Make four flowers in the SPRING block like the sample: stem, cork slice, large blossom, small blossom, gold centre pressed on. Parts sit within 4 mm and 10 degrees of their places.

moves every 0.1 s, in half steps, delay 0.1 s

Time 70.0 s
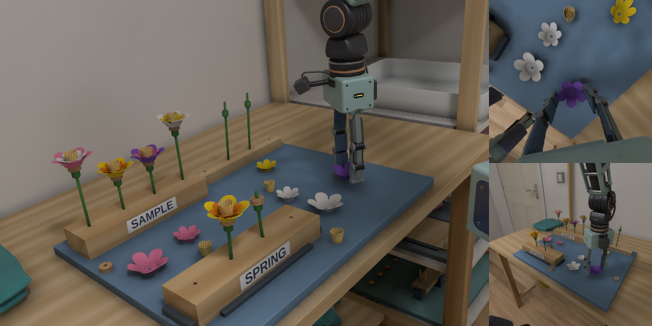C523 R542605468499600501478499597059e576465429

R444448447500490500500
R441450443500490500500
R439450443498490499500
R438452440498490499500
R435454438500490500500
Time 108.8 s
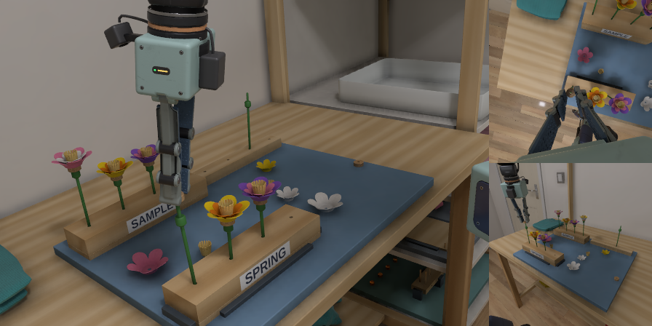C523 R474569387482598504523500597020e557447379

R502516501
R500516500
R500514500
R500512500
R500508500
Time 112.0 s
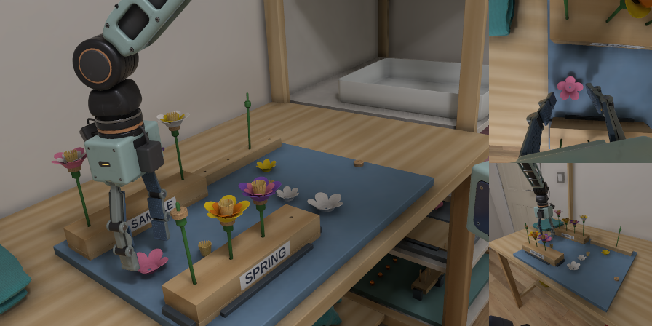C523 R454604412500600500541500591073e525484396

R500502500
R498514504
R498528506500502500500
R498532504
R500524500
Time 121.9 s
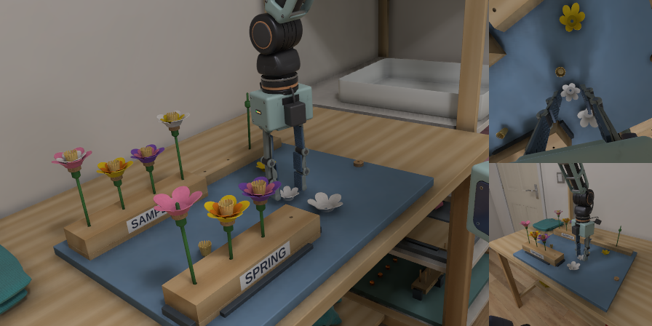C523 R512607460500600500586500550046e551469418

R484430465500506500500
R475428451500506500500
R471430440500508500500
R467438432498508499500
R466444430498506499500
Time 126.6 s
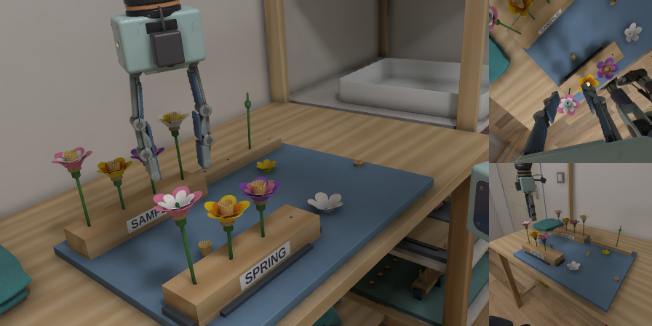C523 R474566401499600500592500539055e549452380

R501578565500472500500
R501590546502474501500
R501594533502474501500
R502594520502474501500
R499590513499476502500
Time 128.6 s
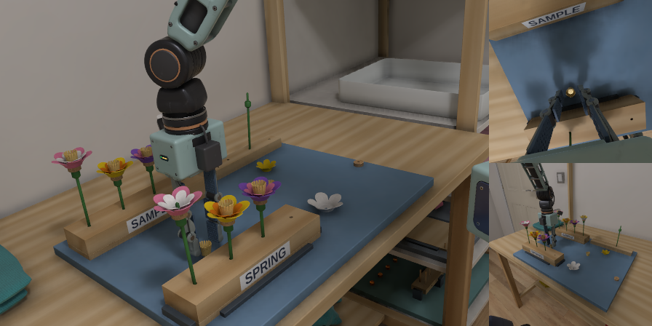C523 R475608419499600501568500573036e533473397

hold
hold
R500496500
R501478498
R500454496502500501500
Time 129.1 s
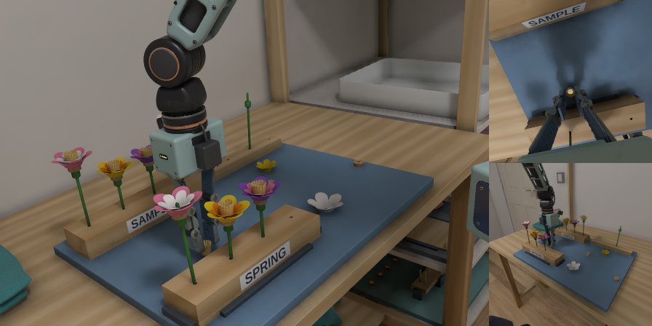C523 R475607419500600500568500573020e533474398

R500428489
R499410482
R498402473
R497400464
R499402456
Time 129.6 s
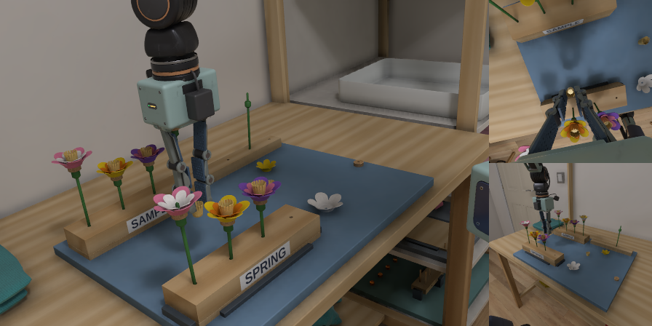C523 R475585414499600501568500573020e541462392

R498406454
R496410446
R496420442
R498444443
R497472449
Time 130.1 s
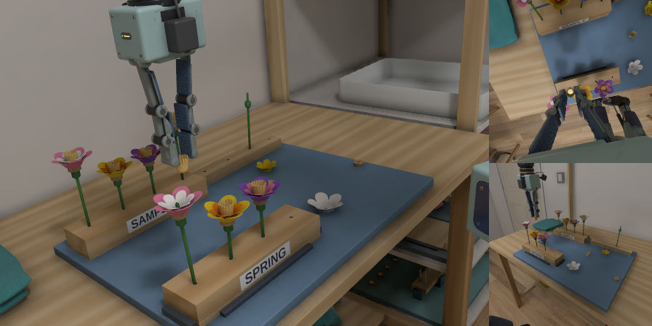C523 R474561400499600501569500573020e551451383

R497500460
R497520471
R498520484
hold
hold
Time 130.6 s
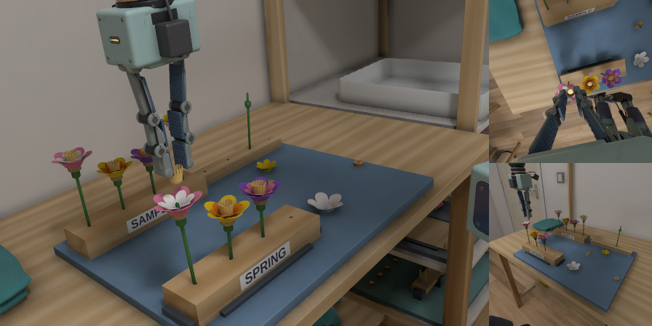C523 R473562392500600501569500573020e551450379

hold
R499504487
R500508474
R500512474
R500514485
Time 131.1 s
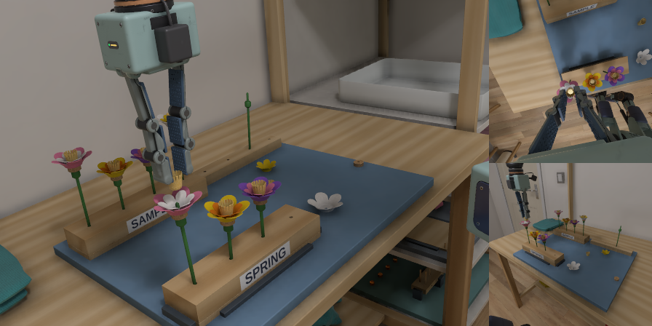C523 R473563388499600501568500573020e551450378

R500516494
R501514498
R501510498
R500510500
R500510500
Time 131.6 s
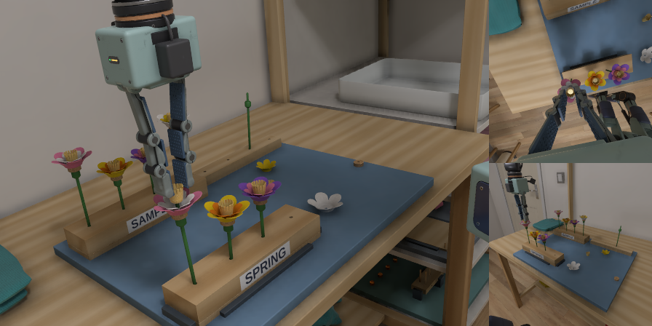C523 R473566387499600501568500573020e550451378

R502510501
hold
hold
hold
R502504501500500500493
R504508500
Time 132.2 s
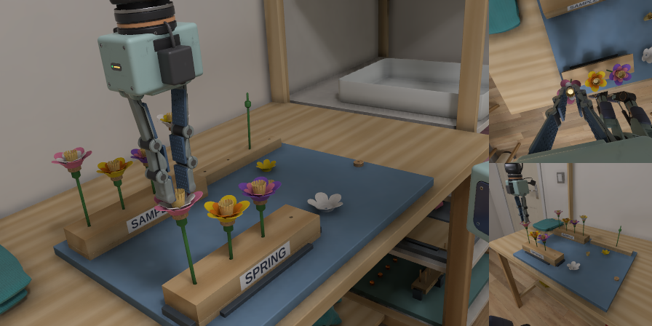C523 R473568387499600501568500573020e549452378

R503512499
R502514501
R502516501
R502518501
hold
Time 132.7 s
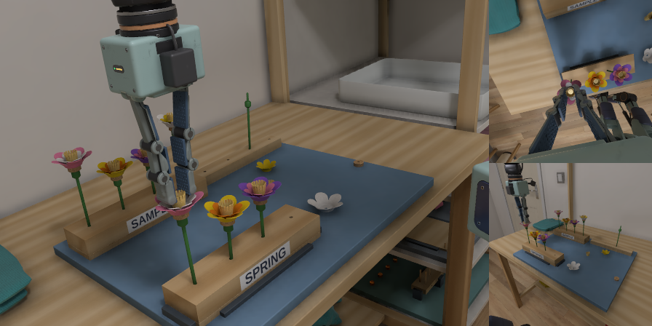C523 R473568387499600501568500573019e549452378

hold
R504508500
R504502500
R503502499
hold
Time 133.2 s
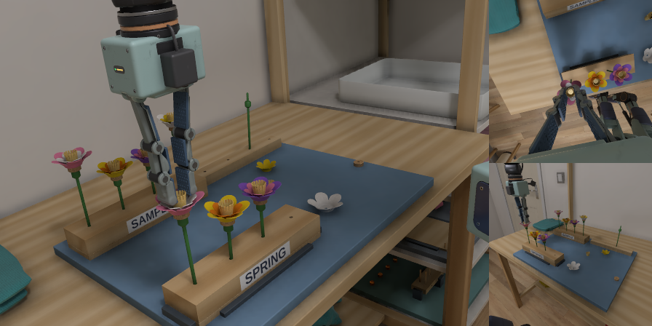C523 R474569387499600501568500573019e549452378

hold
R502498501500500500508
R502496501
R504496500
R506498500
R506500500
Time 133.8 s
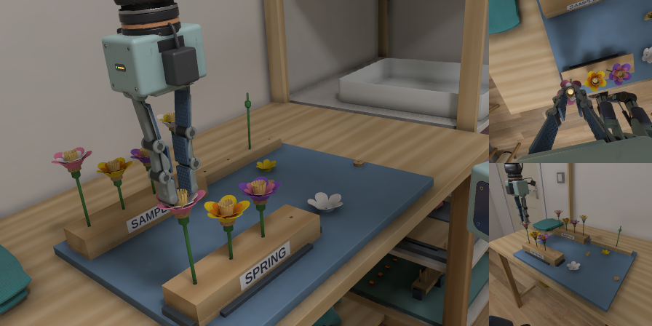C523 R474568387499600501568500573019e550451378

R502504501
R500506500
hold
hold
hold
R499502502
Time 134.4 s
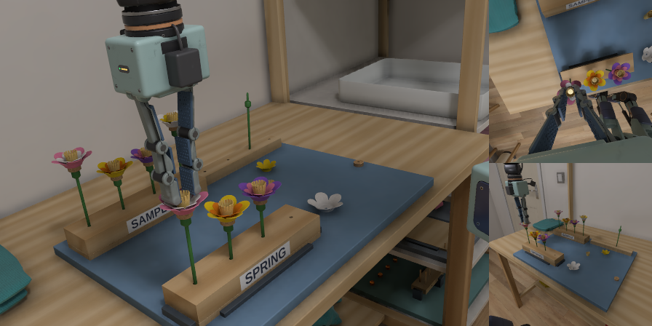C523 R475568387499600501568500573019e550451378

hold
hold
hold
R500502500500500500510
R500500500
R500498500
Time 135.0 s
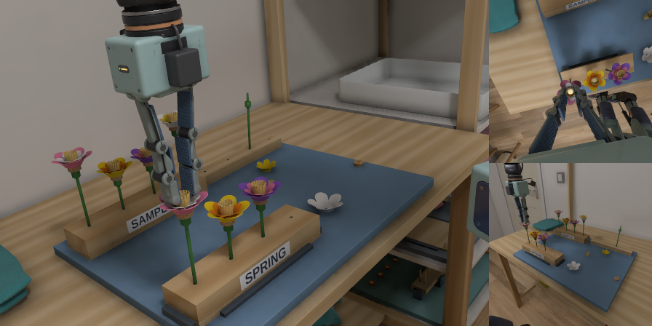C523 R475569387499600500568501573020e550451378

R500494500
hold
hold
hold
R500482506500500500509
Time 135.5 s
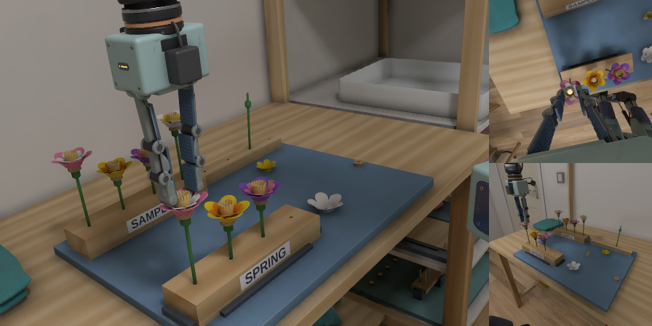C523 R475568387499600500568501573029e550451378

R503468519
R507464546
R511472572501500503500
R513480590503500503500
R516484597
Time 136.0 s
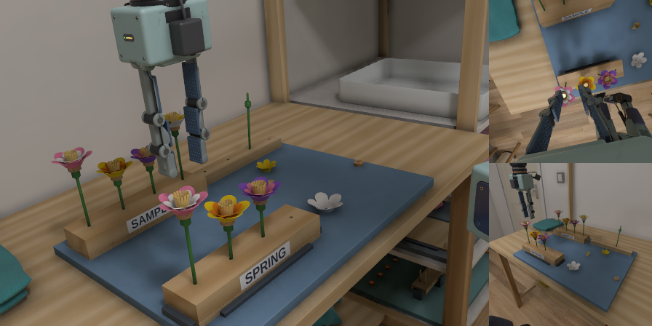C523 R476561397498600501569501573038e554449381

R515490599504500502500
R516494602503500503500
R516496602503500503500
R516498604503500503500
R514500603503500503500
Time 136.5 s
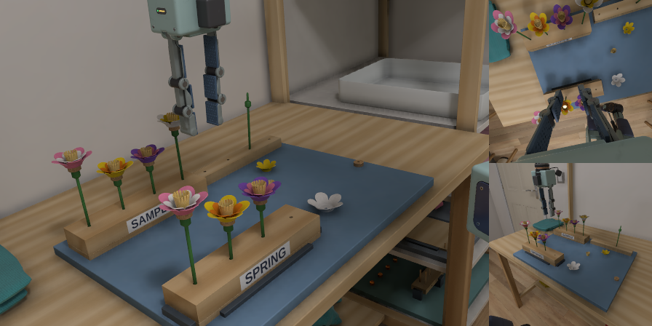C523 R481558424495600503568501573038e557449389

R516502602504500502500
R516502602506500502500
R516504602505500504500
R516504604
R516508604503500503500
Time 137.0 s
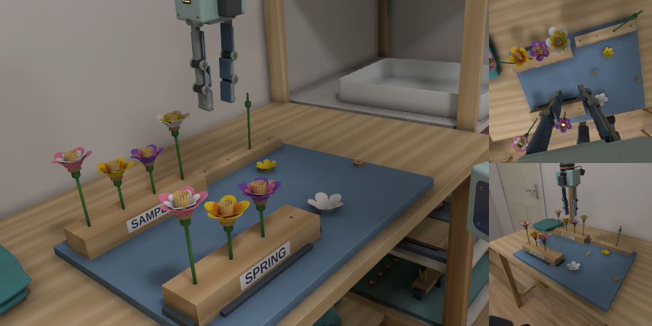C523 R485559452493600506568500573038e557454401

R514510603505500504500
R514510601
R516512602503500503500
R516516604505500504500
R515518599505500504500
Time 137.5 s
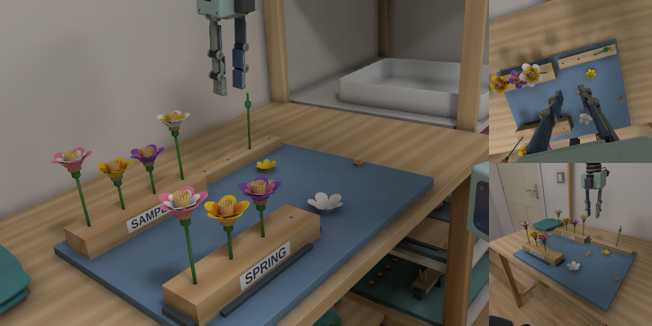C523 R490561481490599508568501573038e556463415

R513520599
R513524599503500503500
R513528590505500504500
R510524569
R505518545504500502500
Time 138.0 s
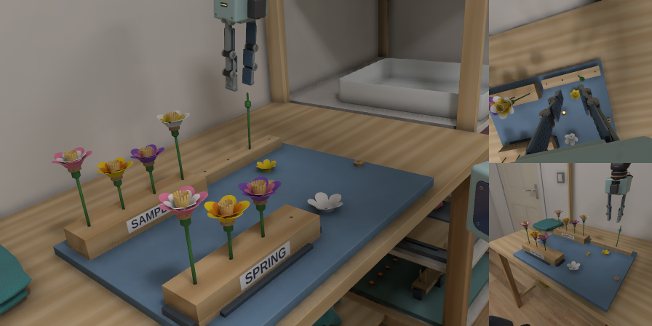C523 R495567507488599510568501573038e555480430

R503510525
hold
hold
hold
hold
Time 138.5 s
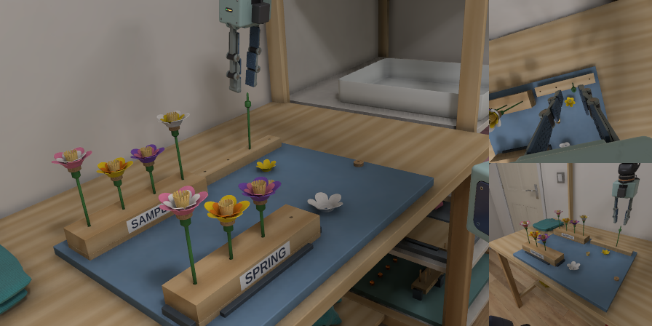C523 R496570513487598512568500573038e555486434

hold
R502520501
R506540500
R506548500500502500500
R502538501
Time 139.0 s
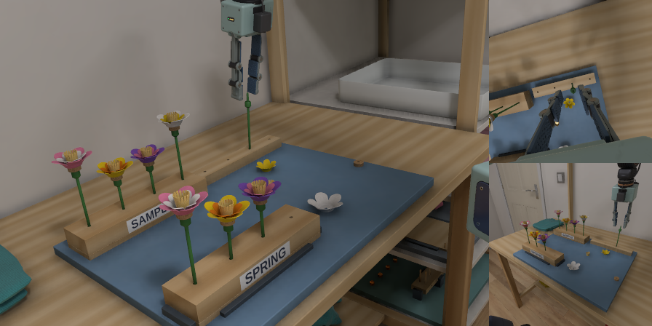C523 R496576513487598512568500573038e555487434

R500530500
R500524500
R500512500
hold
hold
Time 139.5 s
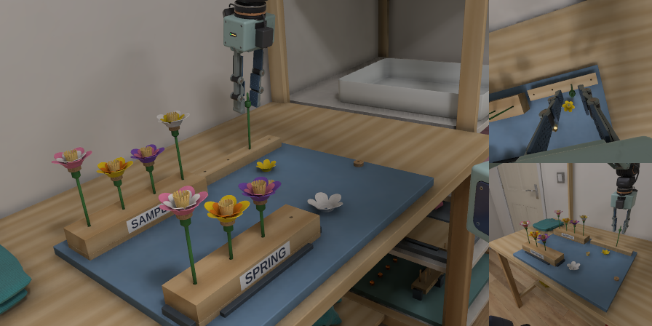C523 R497582513487598512569500573038e555489435

hold
R500500500500500500471
hold
hold
hold
hold
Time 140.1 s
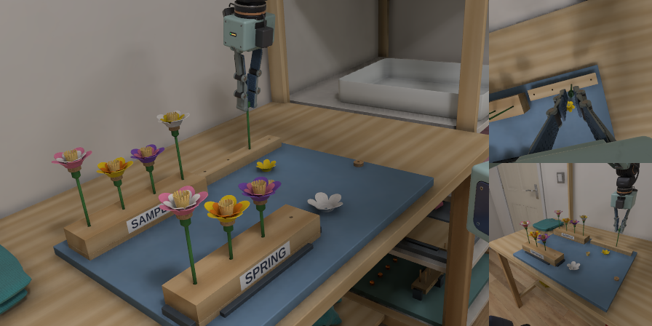C523 R497582513487598512569500573013e555489435

hold
R500498500
R500480500500500500496
R502460496500500500504
R502456484500496500500
R506464466500490500500
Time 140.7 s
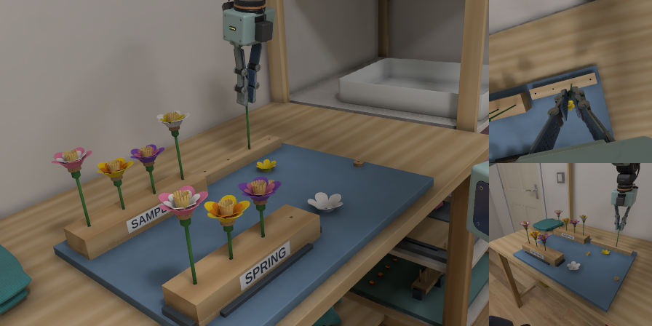C523 R497577513487598512569500573013e555486434

R512472440499480497500
R516476418499472497500
R517482405498466499500
R518484399498464499500
R519488397497464497500
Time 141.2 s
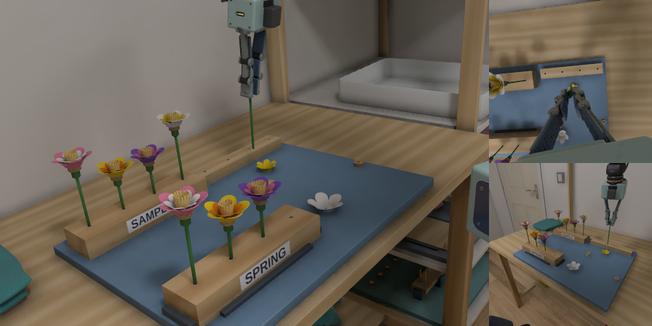C523 R499570496485598510552499585013e561468425

R519490397497464497500
R520492398497462497500
R520492400499464497500
R519494397499464497500
R518496399497464497500
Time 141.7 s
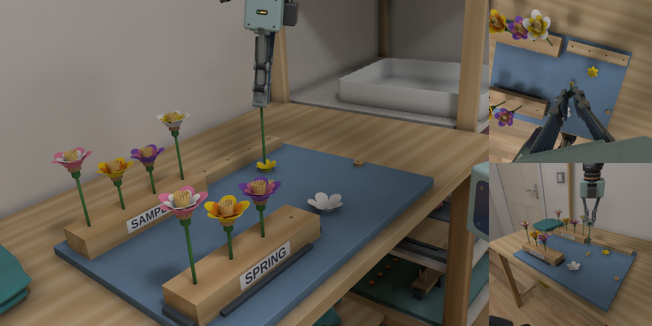C523 R504567468484599505520499598013e570453412

R518498399497464497500
R518500399499464497500
R519506402499464497500
R518510410499466497500
R512514429498474499500
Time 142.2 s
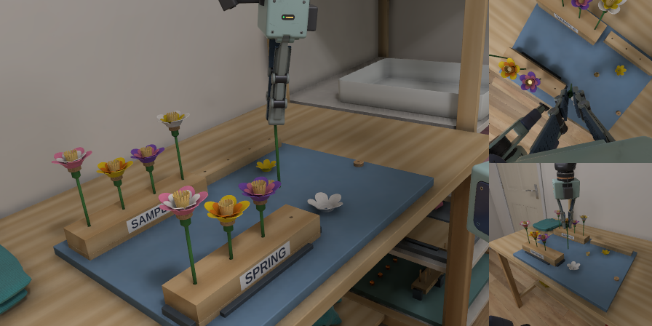C523 R509566440486599500486498599013e577444400

R510514450498482499500
R504510476498490499500
hold
R500500500
hold
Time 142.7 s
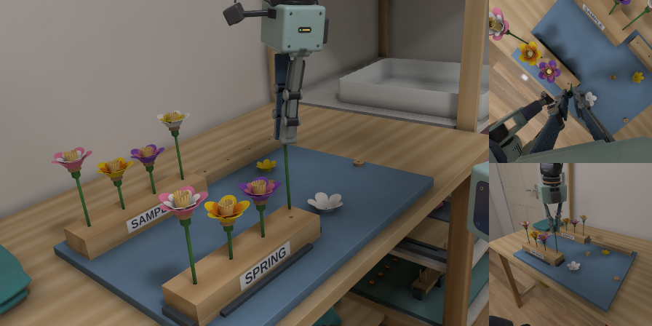C523 R511569429487599497471499596013e578443396

R500500500
R499502493
R500504485
R500506485
R500506489
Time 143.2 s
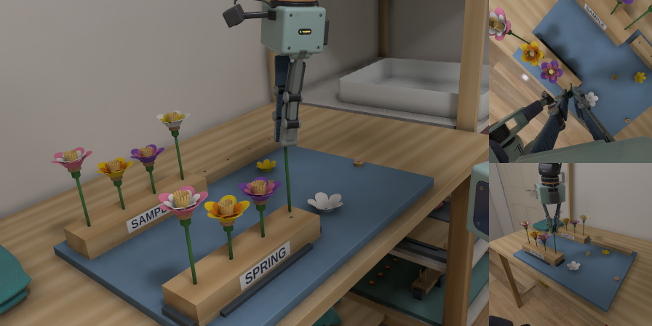C523 R511570427487599497472499596013e578443396

hold
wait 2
R500502500
hold
R502506501
R502508501
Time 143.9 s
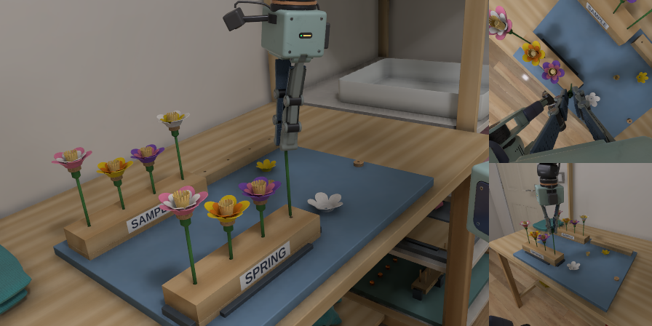C523 R511571426487599497472499596013e578443396

R500510500
R500510500
R500512500
R500512500
R500512500
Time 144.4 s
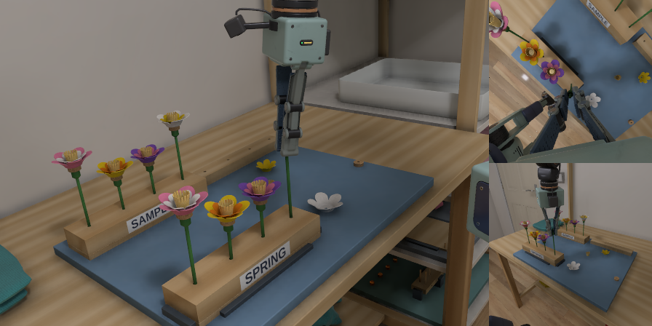C523 R511574426487599497472499596013e577444397

R501512498
R500510500
R500510500
R500512500
R502512501
